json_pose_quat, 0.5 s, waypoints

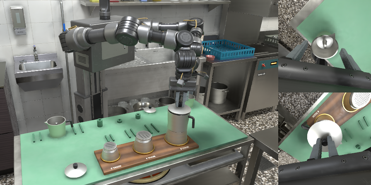R 673 -129 223, 0 0 -100, -79 -61 0, 17. L 515 250 85, 0 0 -100, 24 -97 0, 91. Base. Camera 1170 -1011 727, -58 70 -41, 76 65 3
{"right": {"position": [0.673, -0.129, 0.223], "rotation": [0.001, 0.896, -0.443, -0.002], "gripper": 0.017}, "left": {"position": [0.515, 0.250, 0.085], "rotation": [0.001, 0.992, 0.123, -0.002], "gripper": 0.091}, "base": [0.000, 0.000, 0.000]}

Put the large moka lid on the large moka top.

{"right": {"position": [0.672, -0.128, 0.216], "rotation": [0.001, 0.897, -0.443, -0.001], "gripper": 0.030}, "left": {"position": [0.515, 0.251, 0.065], "rotation": [0.001, 0.992, 0.123, -0.001], "gripper": 0.062}}
